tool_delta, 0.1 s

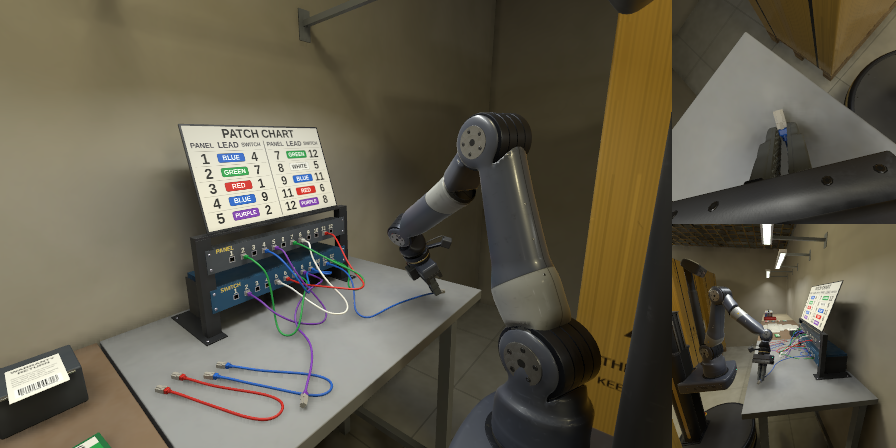R 271 408 903, 45 86 24, 24 15 -96, 10. Base. Camera 1298, -1 22 97, 100 3 0

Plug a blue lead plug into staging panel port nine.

R498486459509498482490 B500500500
